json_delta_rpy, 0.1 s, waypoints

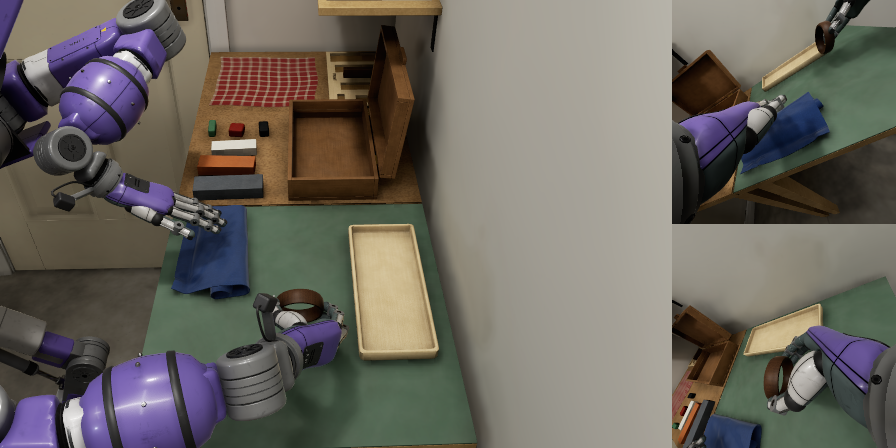R 630 -181 938, -26 89 -38, 93 12 -36, 65, tips 15 10 124, 21 89 125, 4 91 125, -13 85 122. L 393 7 894, 7 -3 -100, -99 -13 -6, 29, tips 56 -104 74, 27 -143 97, 4 -153 102, -18 -145 98. Base. Camera 649 -789 1634, 4 75 -66, 100 -4 2

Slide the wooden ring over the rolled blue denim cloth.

{"right": {"position": {"x": -0.1, "y": -0.6, "z": -0.4}, "rotation": {"roll": -0.3, "pitch": 0.0, "yaw": -0.1}, "grip": 0.52, "thumb": {"thumb_x": 1.2, "thumb_y": 14.9, "thumb_z": -1.1}, "index": {"index_x": -0.5, "index_y": -8.1, "index_z": 0.6}, "middle": {"middle_x": 0.1, "middle_y": -6.1, "middle_z": -0.2}, "ring": {"ring_x": 0.0, "ring_y": -0.2, "ring_z": 0.0}}, "left": {"position": {"x": 29.8, "y": 6.4, "z": -37.8}, "rotation": {"roll": 0.0, "pitch": -0.9, "yaw": 0.1}, "grip": 0.29, "thumb": {"thumb_x": 0.0, "thumb_y": -0.3, "thumb_z": 0.1}, "index": {"index_x": 0.0, "index_y": -0.1, "index_z": -0.1}, "middle": {"middle_x": 0.0, "middle_y": 0.0, "middle_z": -0.1}, "ring": {"ring_x": -0.1, "ring_y": 0.0, "ring_z": 0.0}}}
